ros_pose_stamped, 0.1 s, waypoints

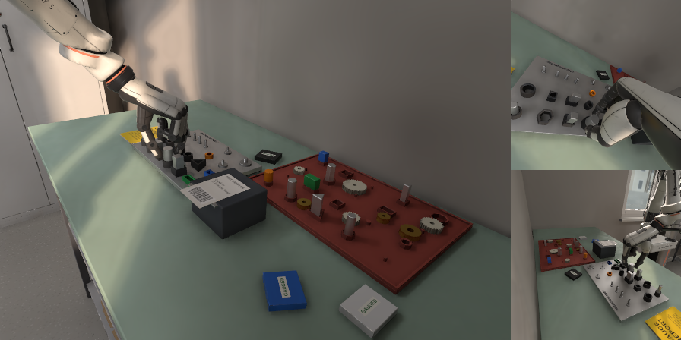R 572 386 61, 1 0 -100, 93 -37 1, 14, tips 22 42 177, 22 90 178, 10 64 90, -14 61 80, -31 59 72. Base. Camera 278 -319 394, 57 68 -46, 78 -63 3
pose: {position: {x: 0.5717, y: 0.3865, z: 0.0608}, orientation: {x: 0.826, y: 0.563, z: 0.007, w: 0.002}}
gripper: {position: 0.0136}
thumb: {thumb_x: 0.0222, thumb_y: 0.0422, thumb_z: 0.1767}
index: {index_x: 0.0217, index_y: 0.0902, index_z: 0.1784}
middle: {middle_x: 0.0095, middle_y: 0.0640, middle_z: 0.0895}
ring: {ring_x: -0.0142, ring_y: 0.0605, ring_z: 0.0797}
little: {little_x: -0.0314, little_y: 0.0592, little_z: 0.0723}
base: {forward: 0.0000, left: 0.0000, turn_left: 0.000}

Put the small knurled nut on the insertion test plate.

pose: {position: {x: 0.5722, y: 0.3872, z: 0.0602}, orientation: {x: 0.826, y: 0.563, z: 0.001, w: -0.003}}
gripper: {position: 0.0208}
thumb: {thumb_x: 0.0217, thumb_y: 0.0366, thumb_z: 0.1767}
index: {index_x: 0.0212, index_y: 0.0960, index_z: 0.1783}
middle: {middle_x: 0.0085, middle_y: 0.0625, middle_z: 0.1002}
ring: {ring_x: -0.0141, ring_y: 0.0570, ring_z: 0.0885}
little: {little_x: -0.0306, little_y: 0.0560, little_z: 0.0808}
base: {forward: -0.0004, left: 0.0003, turn_left: -0.001}
